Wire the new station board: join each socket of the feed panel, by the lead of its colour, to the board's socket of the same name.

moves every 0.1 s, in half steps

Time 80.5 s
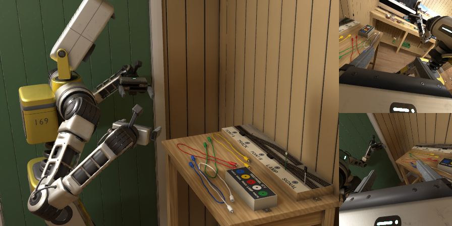C520 R475647620523518596596514474110e407683563 L465660733525519405405486472110e390686775

hold
B500500497
B502500489
B504500479
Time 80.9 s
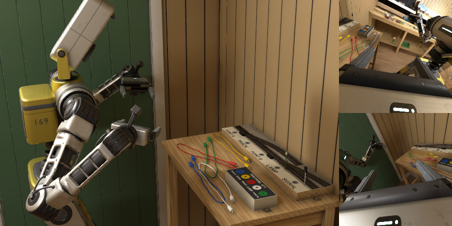C520 R475647619525518595595514473110e406683563 L466660733523519405405486474110e392686775

B505500468
L501500498 B506500459
R498500499 B508500450
B510499442
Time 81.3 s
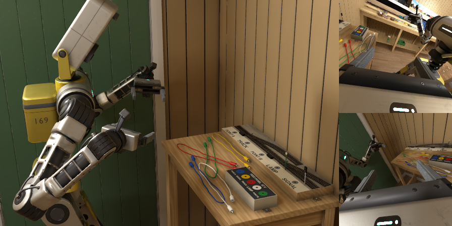C520 R471647609538518591590514459110e396683564 L478660723509519402402486488110e408686776

R501500498 B511499435
L501500498 B511499430
B511499427
B512499424
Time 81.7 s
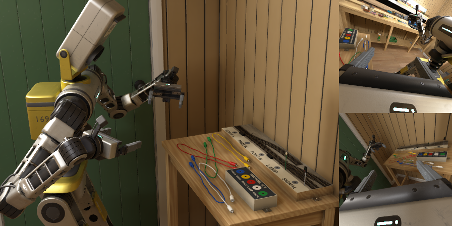C520 R462647596557518580579514440110e380683568 L494660705488519403402486510110e436686772

B512499423
B512499423
L500500500 B512499425
B512500428
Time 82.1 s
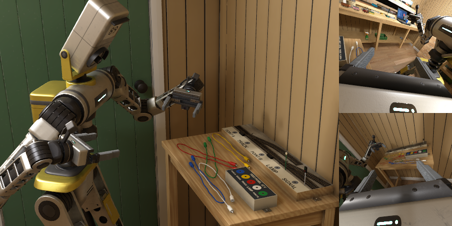C520 R449647584575518564563514423110e363683576 L507660682465519408407486533110e466686761

B511500433
B509499440
B508499447
B507500455
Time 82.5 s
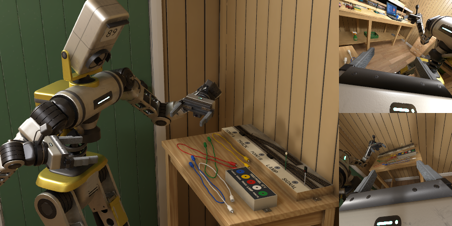C520 R438647577585518550548514413110e351683586 L512660663449519416414486549110e488686747

L501500503 B506500464
R501500503 B504500474
B503500484
R502500501 L499500502 B501500495
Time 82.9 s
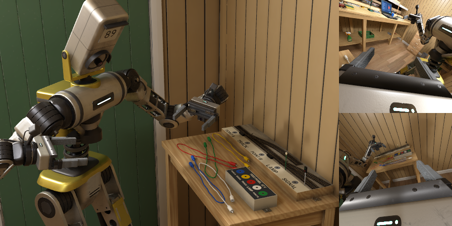C520 R434647575588518544542514410110e346683591 L513660656443519420418486555110e497686740

B503500509
B508500525
L502500501 B513500540
B517501553
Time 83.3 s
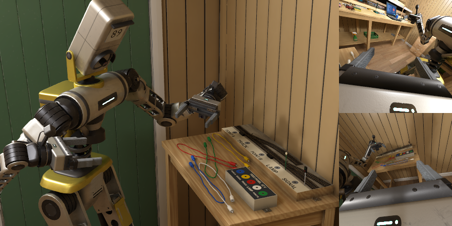C520 R445647575584518552550514414110e354683584 L517660663451519415413486547110e494686744

R502500501 B520501562
B522501567
B522502568
B521502565
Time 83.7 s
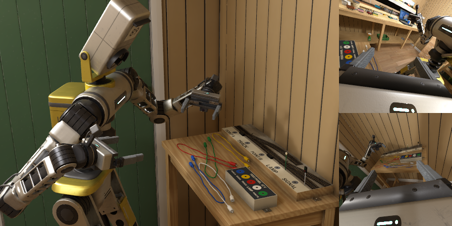C520 R472647579571518568566514427110e380683569 L524660680470519407405486528110e484686754

L499500502 B519501559
B515500548
B511500535
B506501519
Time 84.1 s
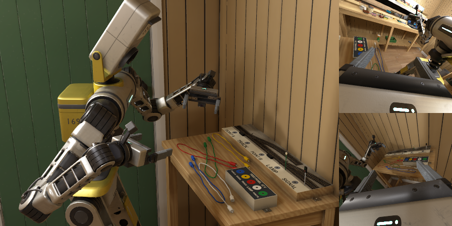C520 R488647584561518577576514436110e401683562 L526660691482519403402486515110e476686760

R498500499
L499500497
hold
hold
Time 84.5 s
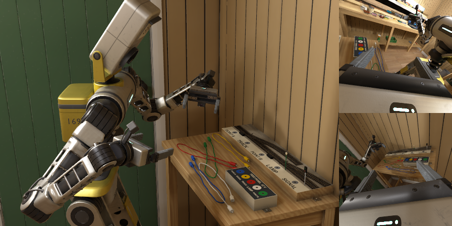C520 R488647584561518577576514436110e402683562 L526660691482519403402486515110e475686761

R500500500
hold
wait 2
L524516501513496493460
L550534503529490488460
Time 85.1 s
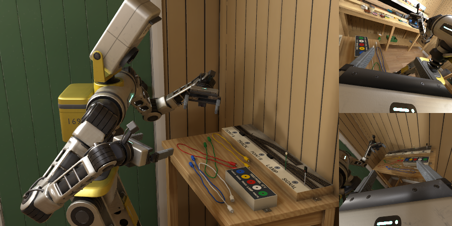C520 R488647584561518577576514436110e402683562 L528662692484523404402487513096e477685761

L560544506548482482460
L561548509565478479460
L561550513573478481460
L561552518574478484483e553454502
